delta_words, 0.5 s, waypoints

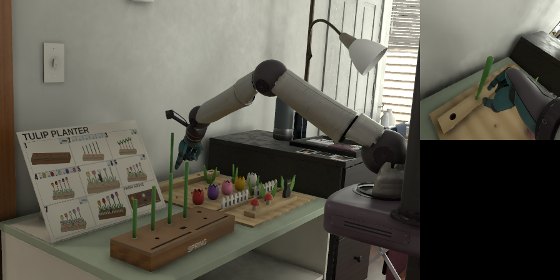R -93 399 1724, -35 94 5, 13 0 99, 10, tips 15 29 125, 15 65 126, 7 44 74, -10 40 66, -21 39 60. Base. Camera 495, 1 17 98, 100 -5 0

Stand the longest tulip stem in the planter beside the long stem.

R left 21 down 15 away 3 close 1t500499500i500500500m499500500r500500500l501500499 B500500500
